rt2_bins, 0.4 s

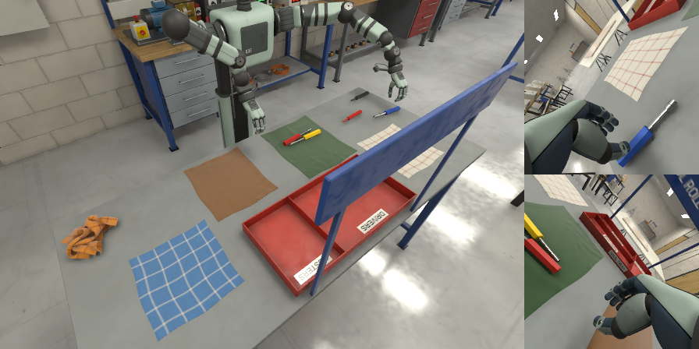R 441 -207 121, 0 -1 -100, 100 -2 0, 28, tips 13 19 104, 18 60 105, 3 60 105, -11 60 102. L 600 493 88, 1 0 -100, -99 14 -1, 28, tips 13 -19 104, 18 -60 106, 4 -59 105, -11 -60 102. Base. Camera 1177 -713 770, -57 40 -72, 59 81 -1

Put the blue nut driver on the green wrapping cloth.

0 128 128 128 128 128 128 166 128 128 128 128 128 128 128 128 128 128 128 128 128 127 117 128 128 128 138 128 133 128 128 124 128 128 123 128 128 123 128 128 128 128
